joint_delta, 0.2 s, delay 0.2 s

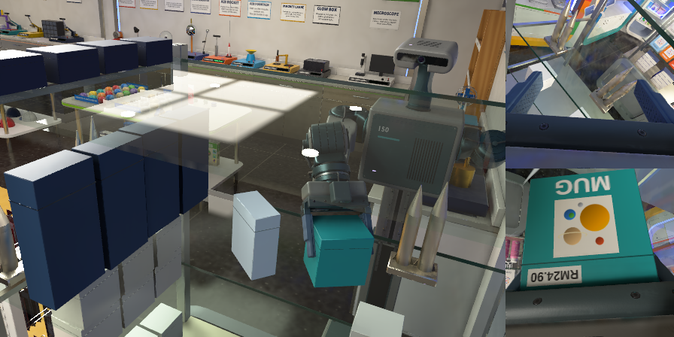R joints 81 -10 47 14 -88 -19, 887 -40 76, 57 37 -73, -54 84 0, 94. L joints 35 103 101 -113 67 65, 504 695 274, 81 47 -36, 59 -69 42, 110. Torso joints 937. Camera 1505 61 486, -84 -38 -40, -43 90 5

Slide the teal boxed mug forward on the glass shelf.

R390445765330367632490 L504496500498504498500
